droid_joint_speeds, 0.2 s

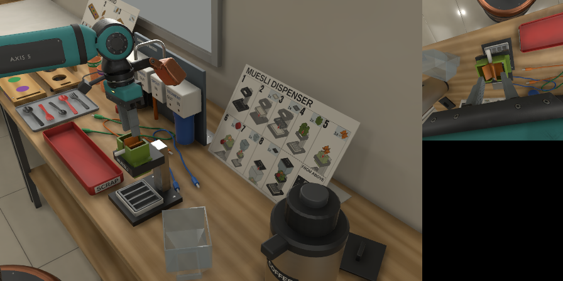R joints 5 -13 104 -9 87 -11, 530 -71 242, 3 -15 -99, -12 98 -16, 36. Base. Camera 245 -946 835, 42 71 -57, 86 -51 0

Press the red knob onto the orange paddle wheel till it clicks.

[-0.30, -0.12, 0.08, 0.09, -0.33, 0.33, 0.68, 0.000, 0.000, 0.00]
